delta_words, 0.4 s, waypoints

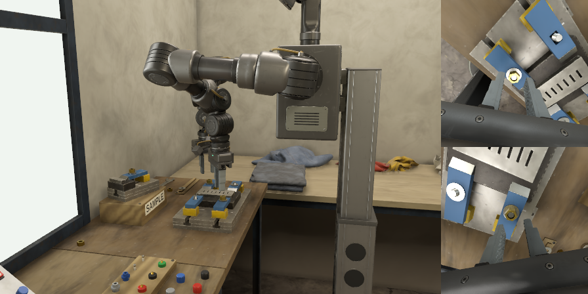R -56 412 1530, 0 100 0, -94 0 -34, 30. L -7 410 1317, 0 100 0, -33 0 95, 31. Base. Camera 542, 0 21 98, 100 1 0

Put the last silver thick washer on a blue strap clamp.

R left 55 down 34 away 60 cw 17 open 18 L left 77 down 1 near 30 ccw 46 open 6 B500500500
